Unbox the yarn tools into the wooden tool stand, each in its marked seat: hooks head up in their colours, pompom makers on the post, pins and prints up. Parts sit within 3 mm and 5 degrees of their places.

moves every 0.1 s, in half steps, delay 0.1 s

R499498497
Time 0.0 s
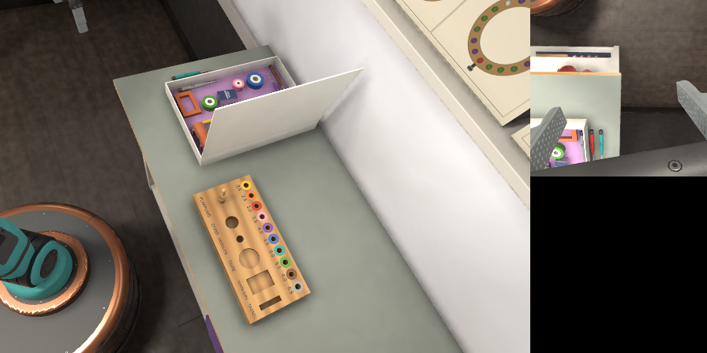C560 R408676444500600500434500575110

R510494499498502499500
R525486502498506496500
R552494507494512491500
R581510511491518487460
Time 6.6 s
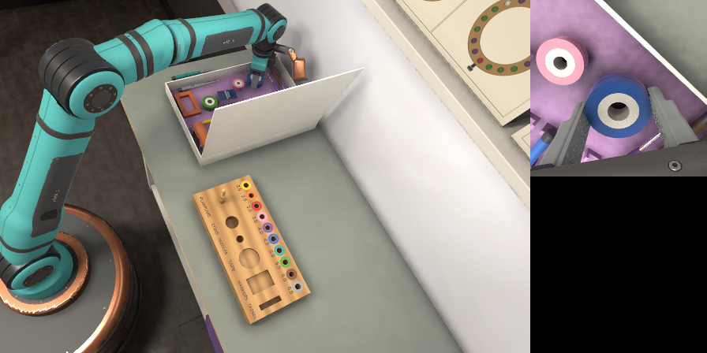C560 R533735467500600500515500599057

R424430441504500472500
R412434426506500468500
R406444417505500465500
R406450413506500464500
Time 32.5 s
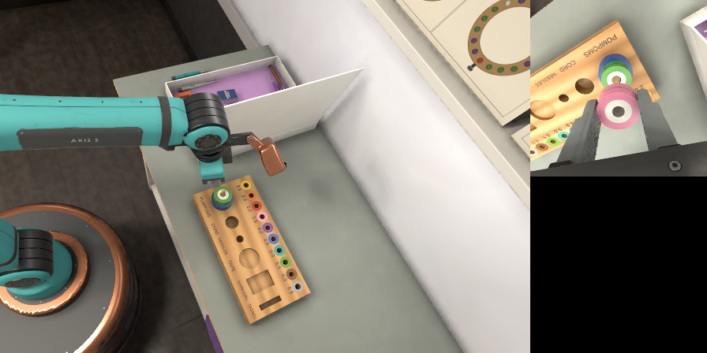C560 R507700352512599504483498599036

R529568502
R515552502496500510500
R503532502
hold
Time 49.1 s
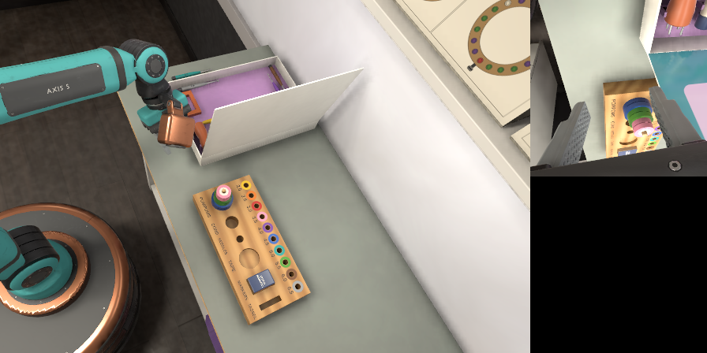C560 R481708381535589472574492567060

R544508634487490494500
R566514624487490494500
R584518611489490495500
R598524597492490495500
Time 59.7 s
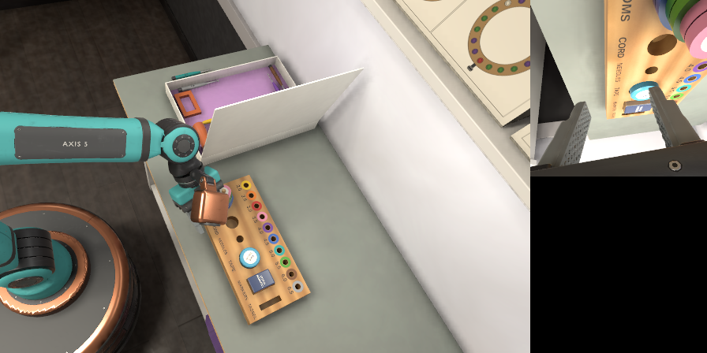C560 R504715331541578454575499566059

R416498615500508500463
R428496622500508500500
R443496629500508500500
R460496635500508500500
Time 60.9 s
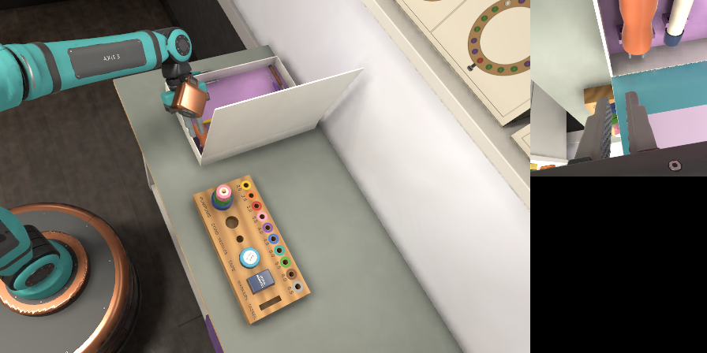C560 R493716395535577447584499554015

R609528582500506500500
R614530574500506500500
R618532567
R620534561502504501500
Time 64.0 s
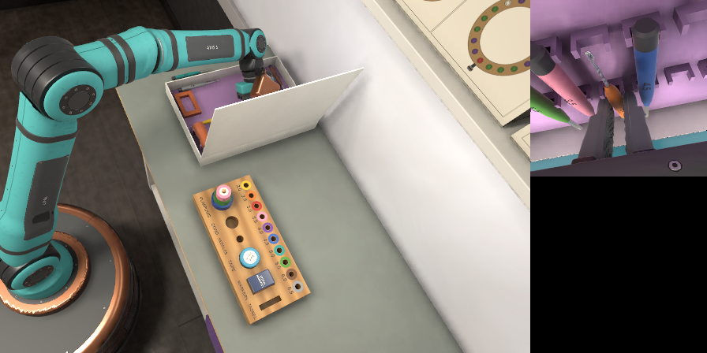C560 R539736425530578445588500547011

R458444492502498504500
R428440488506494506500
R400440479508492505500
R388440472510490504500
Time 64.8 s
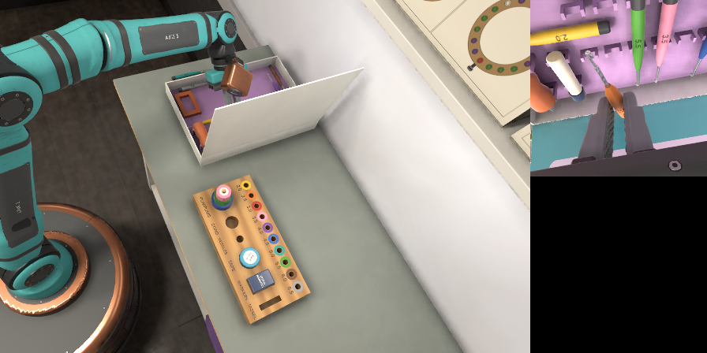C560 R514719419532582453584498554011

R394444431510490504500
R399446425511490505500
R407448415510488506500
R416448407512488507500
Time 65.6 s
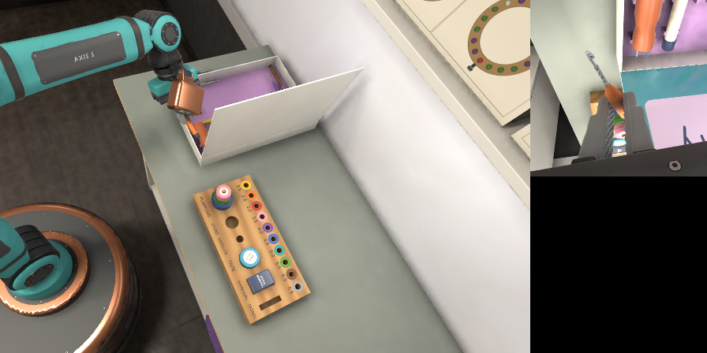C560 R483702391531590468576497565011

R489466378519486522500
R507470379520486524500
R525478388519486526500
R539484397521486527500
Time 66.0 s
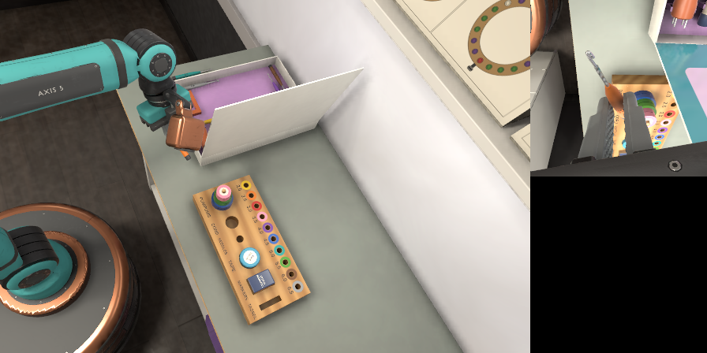C560 R481696371521596481571498571011

R553492408521486530500
R564498417522486533500
R575504429523486535500
R582510441523486538500
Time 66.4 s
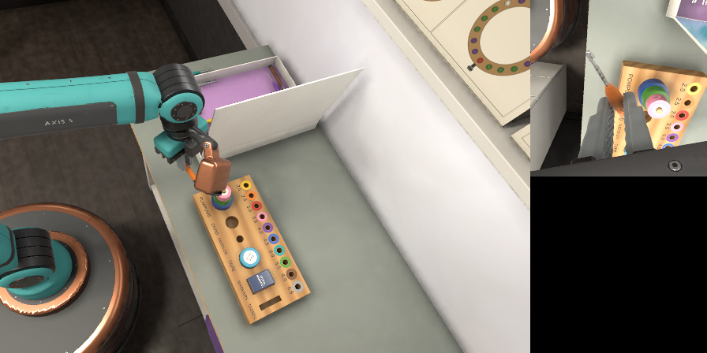C560 R489695355504600495564501577011

R587514455523488538500
R587520470523488538500
R588522484524488537500
R588526496526488538500
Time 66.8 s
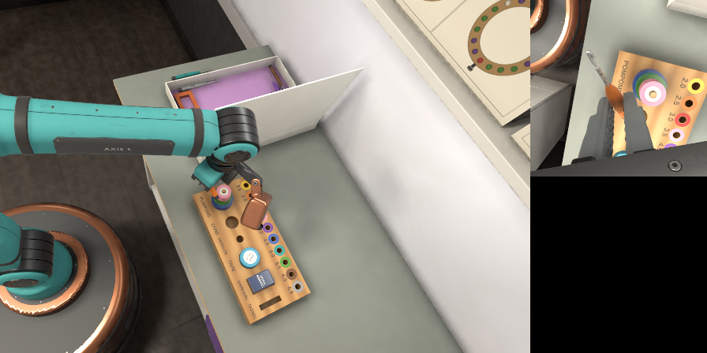C560 R503697347482598508558504582011

R586530509525490539500
R584536520525490539500
R579542533525492539500
R572546543526492538500
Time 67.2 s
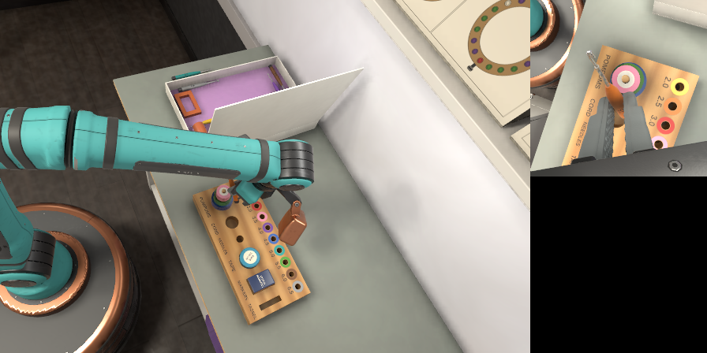C560 R518702348459589520551504586011

R561548545525492535500
R548552544524494529500
R531550534518496521500
R515544521513498513500
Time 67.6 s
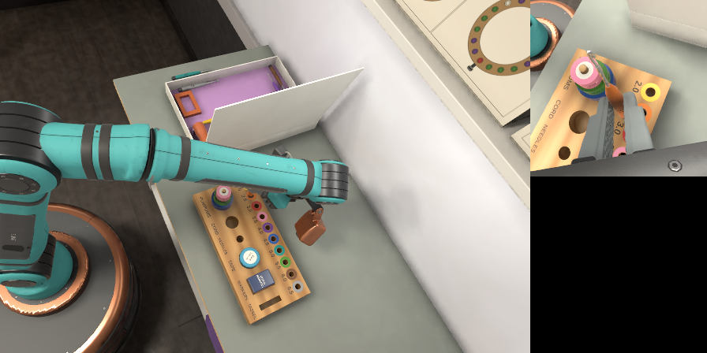C560 R530711355441575529546502589011

R505530510
hold
hold
hold
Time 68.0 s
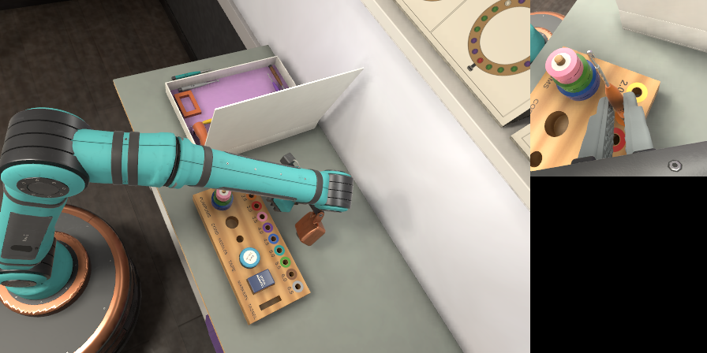C560 R532717358436569533545500589011

R497498501
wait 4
R496496502
hold
hold
hold
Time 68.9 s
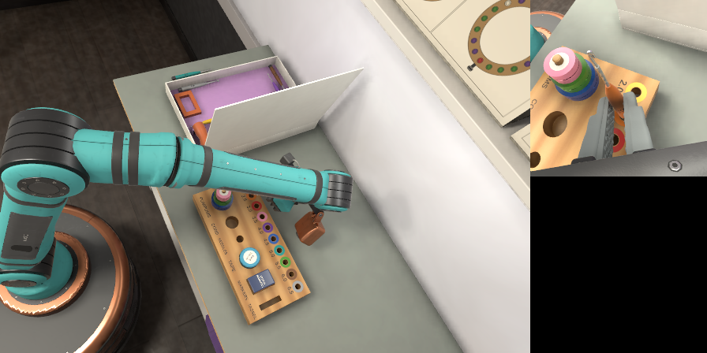C560 R532717358436570533545500589011

hold
R498500499
R497504498
R497508498
R496508500
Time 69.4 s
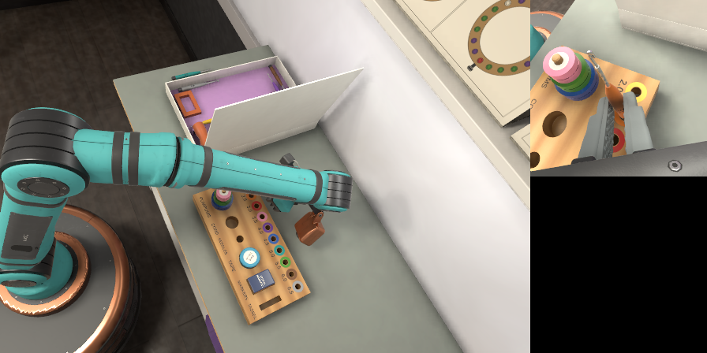C560 R532718358436570533545500589011

R497510501
R497510501
R497510501
R497510501
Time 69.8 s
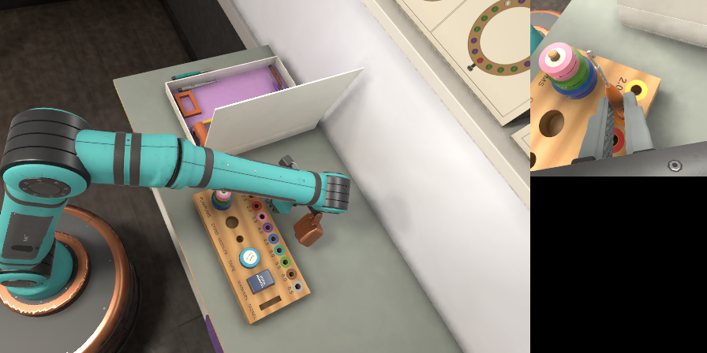C560 R532720358436570533545500589011

R497510501
R498510499
R498510499
R498510499
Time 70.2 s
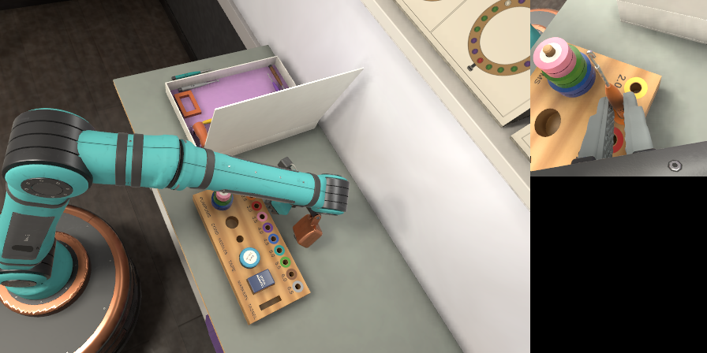C560 R532722358436570533545500589011

R497510501
R497510501
R497510501
R497510501
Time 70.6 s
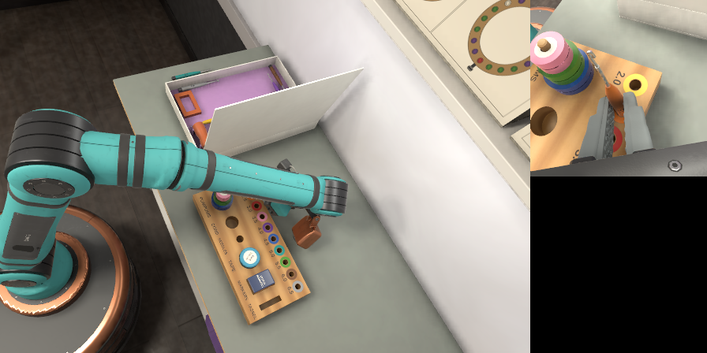C560 R532724358436570533545500589011

R497508501
hold
hold
R497498501
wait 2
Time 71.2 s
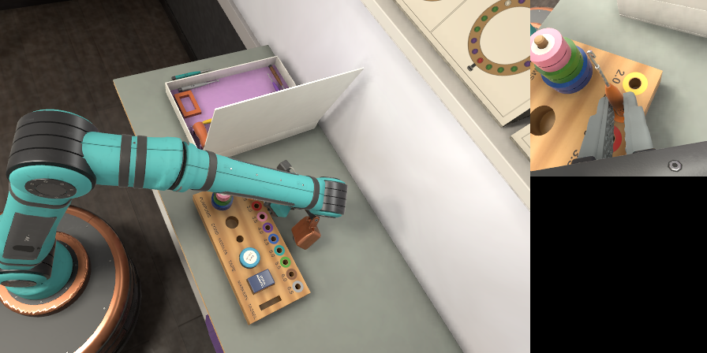C560 R532725358436569533545500589011

hold
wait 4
R497498501500500500510
R497498501500500500508
R498496499
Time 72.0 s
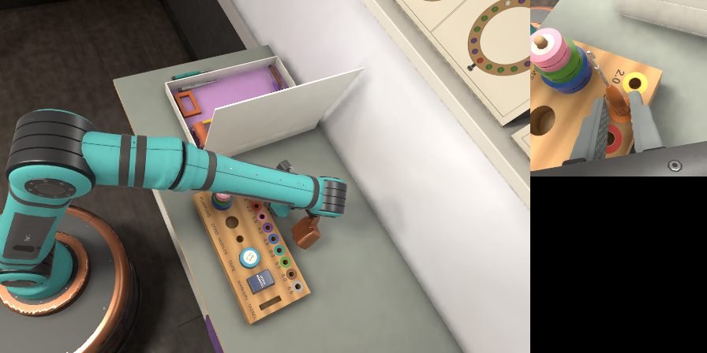C560 R532725358436569533545500589021

R509486494
R520476487
R521460471493502493500
R511448453485506483500
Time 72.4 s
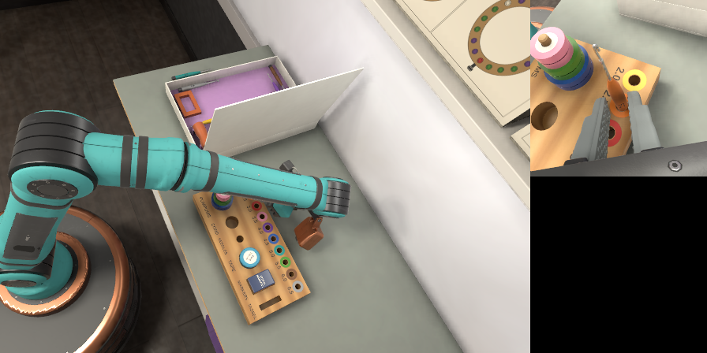C560 R534723357436570533545500589019

R479442440478510475500
R444442434475514468500
R415450444475514465500
R398458455473516464500
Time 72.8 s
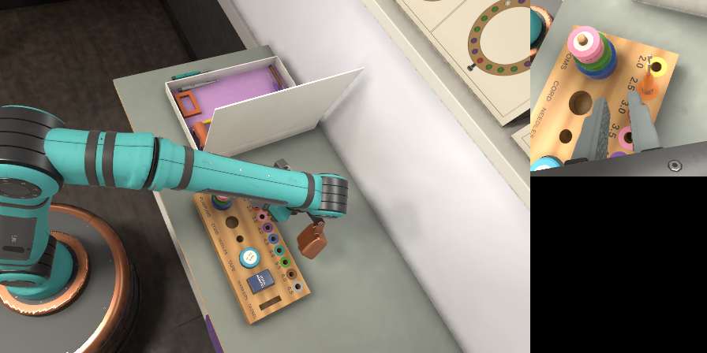C560 R530715347449581527551503586019

R390466471472516466500
R386472485472516466500
R385476503470516465500
R386480516470516465500
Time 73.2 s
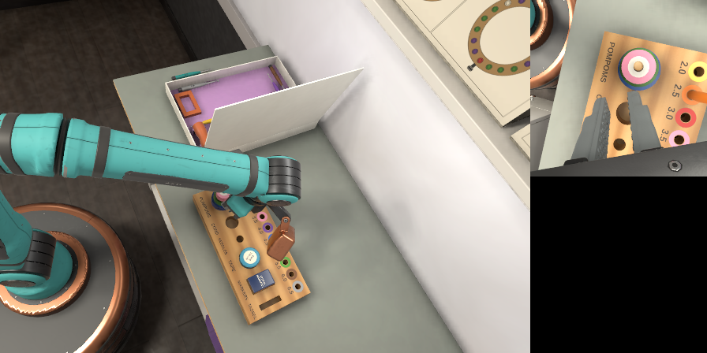C560 R512709342469593517560505580019

R391484531469516466500
R397490544471516468500
R406494559470516469500
R413496571470516469500
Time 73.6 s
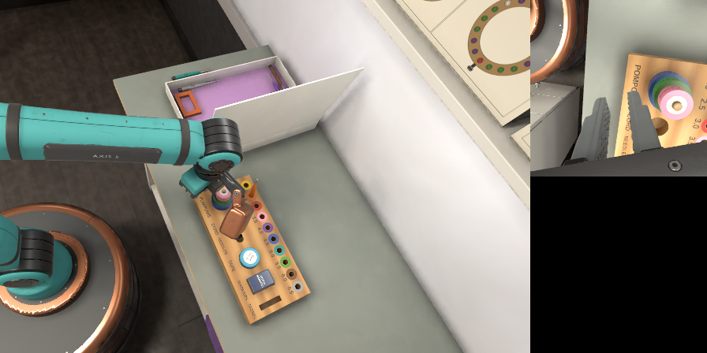C560 R494707347489599502569506573019

R427500582470514472500
R436504590472514473500
R451508597473514476500
R460512605473514476500
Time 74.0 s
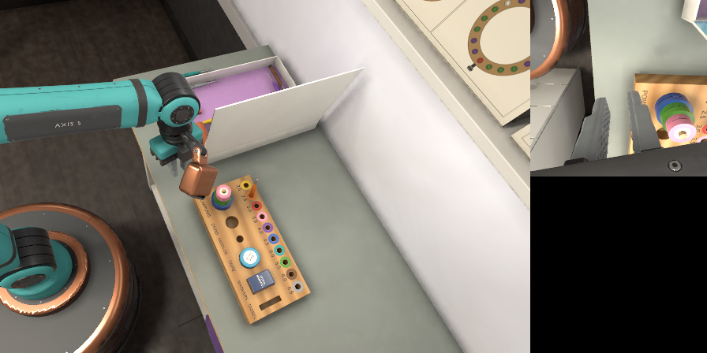C560 R482708361506599484576506565019

R474516613472512477500
R484520620472512477500
R495522624472512480500
R506526626474512481500
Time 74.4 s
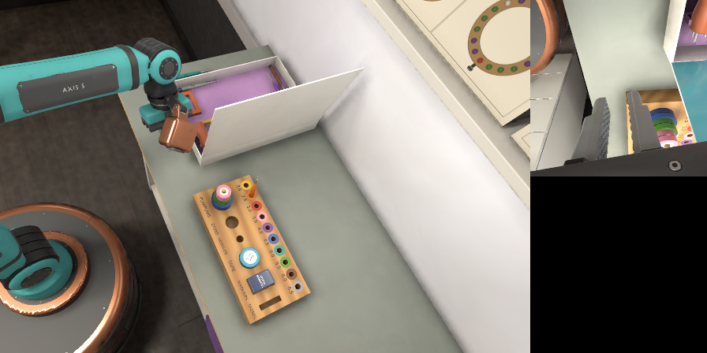C560 R477710380518593467581505558019

R513528626476512482500
R520532626477510483500
R523534625479508484500
R527538623481508486500
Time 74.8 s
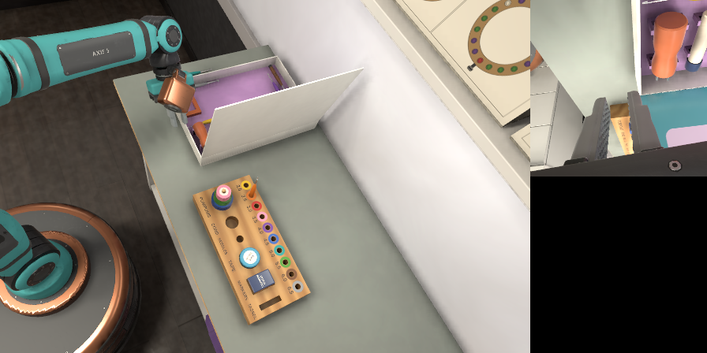C560 R480715401525584452586504552019

R528540621482508487500
R527544619484506488500
R522544608486504489500
R518542596489504491500
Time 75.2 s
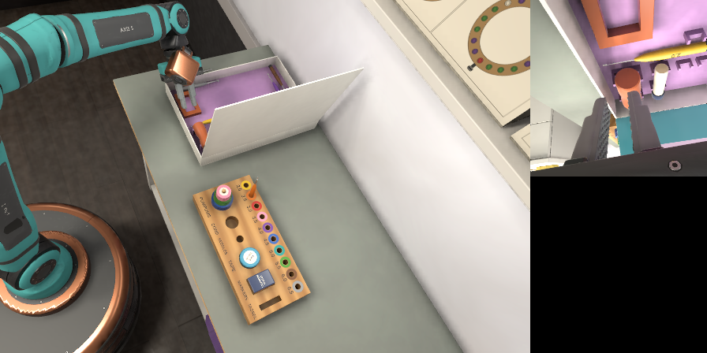C560 R484722422529576442588502548019

R510536577493502493500
R505530560496502495500
R500518538
R500510519499500497500
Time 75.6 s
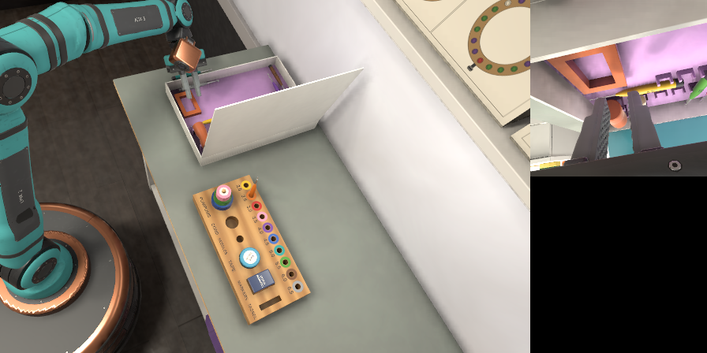C560 R486729436531572438589501546019

hold
R501498498
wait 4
R500498496
R501498494
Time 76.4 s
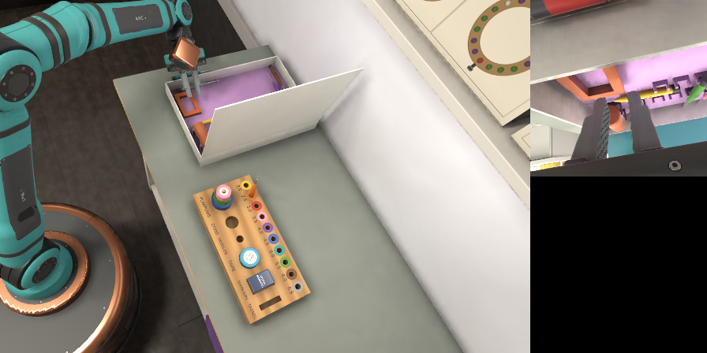C560 R486730437532572438589500546019

hold
R502496497
hold
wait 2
R499512497
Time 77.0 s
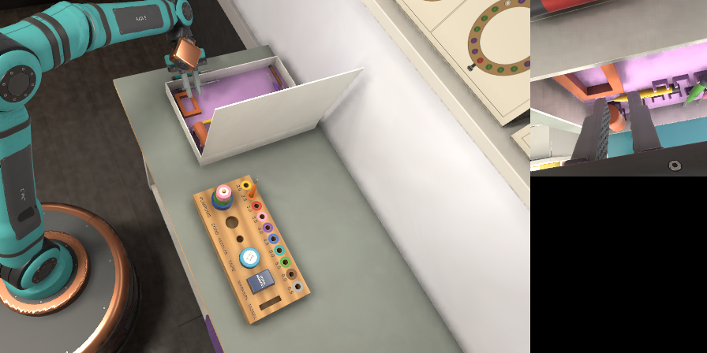C560 R486730437532572438589500546019

R498526496
R498536496
R498534499
R499524497
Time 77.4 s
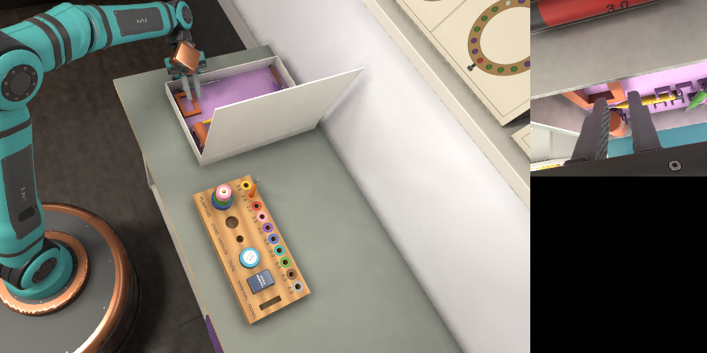C560 R486733437532572438589500546019

R499514497
R499506497
hold
hold
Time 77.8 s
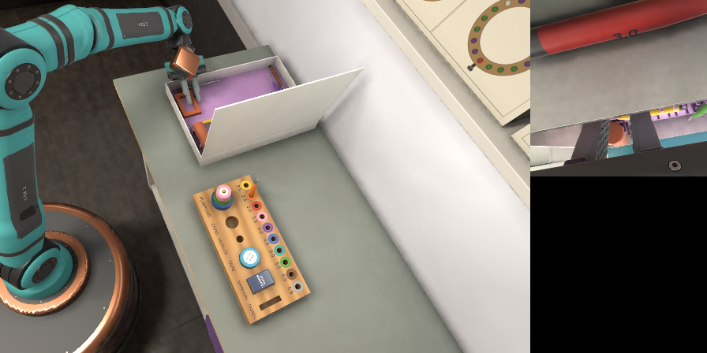C560 R486737437532572438589500546019

R501498498502500501481
hold
hold
hold
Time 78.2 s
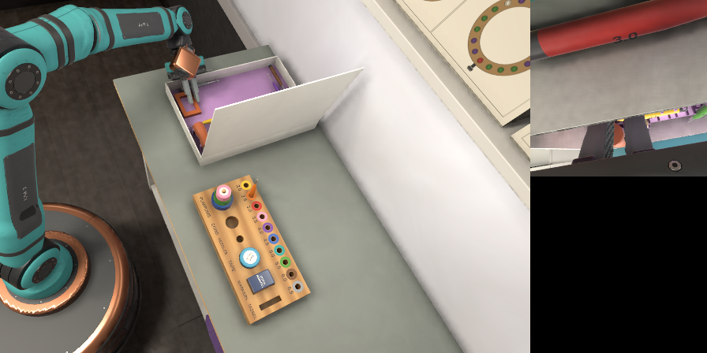C560 R486737437532572438589500546011

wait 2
R499476497
R499452497
R499420490
R498398480
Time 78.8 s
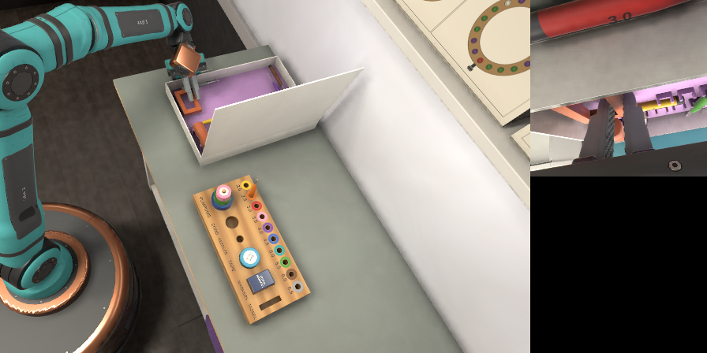C560 R486733437532572439589500546010

R496382465504500500500
R493376451508500503500
R491378435513500506500
R491384424515500507500
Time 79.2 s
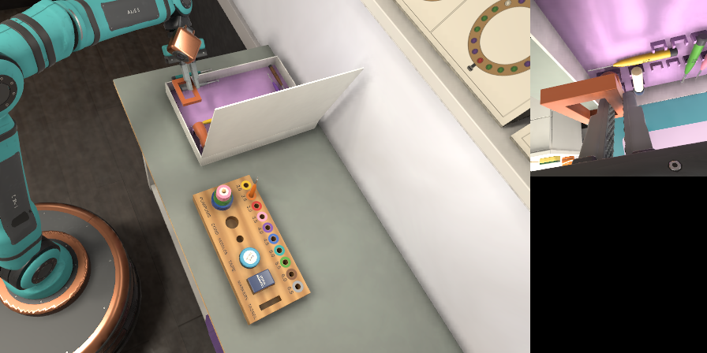C560 R485714431531574441589500546010

R493390413518500509500
R495398407518500509500
R496404401520500510500
R498412395520500510500
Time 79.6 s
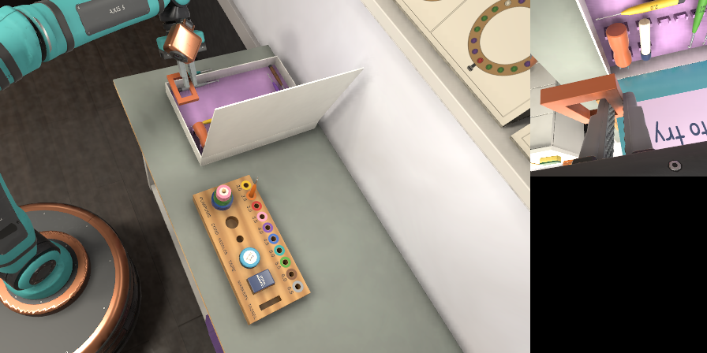C560 R484696417527582449589500546010

R501418390522500509500
R503426386524500510500
R508434382526500511500
R512440380526500511500
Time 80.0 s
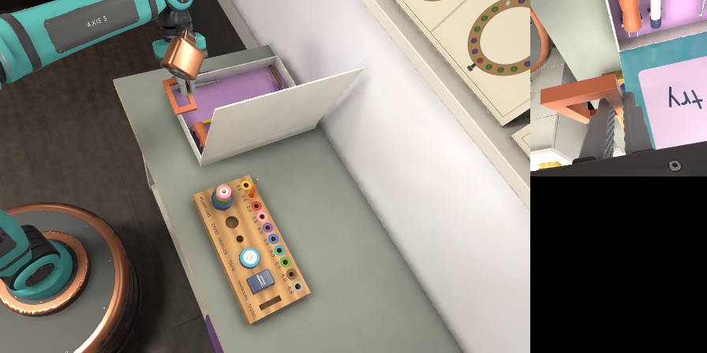C560 R485682398521589461589499546010

R515450375526500511500
R519458375528500513500
R525468374528498513500
R530476373529500514500
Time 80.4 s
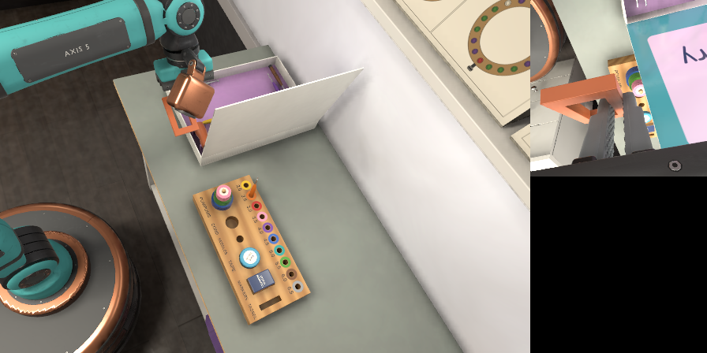C560 R488674378514596476589499547010

R535486373529500514500
R541494375529500514500
R546504378529500514500
R550512378528500513500
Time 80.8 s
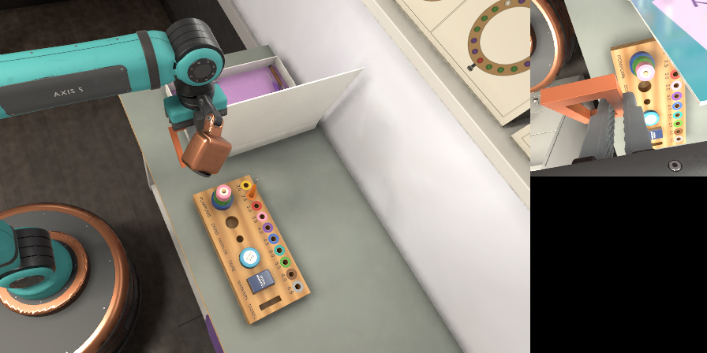C560 R495672357505600494588498547010

R556520381528500513500
R561526385528500513500
R566534388528500513500
R568538392528500513500
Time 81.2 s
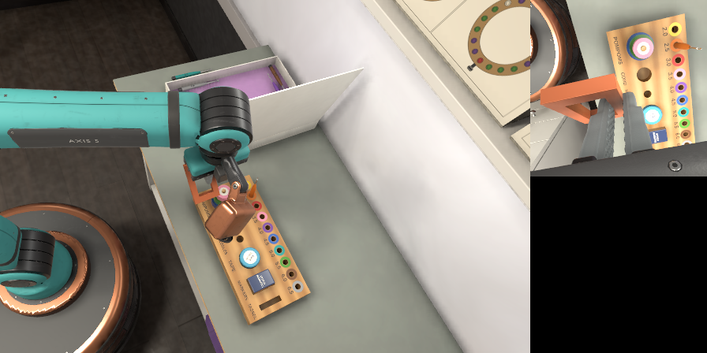C560 R504676337497599511588497547010

R570544395528498513500
R573550399526498514500
R574554405525500513500
R576558409525500513500
